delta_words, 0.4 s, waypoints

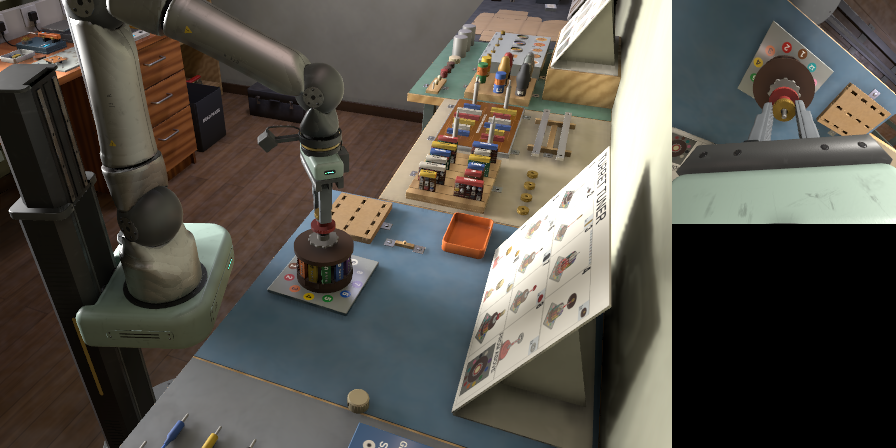R -28 546 836, 0 100 0, -27 0 96, 29. Base. Camera 703, 0 57 82, 100 1 0

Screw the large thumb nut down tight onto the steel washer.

R right 0 cw 1 open 11 B500500500
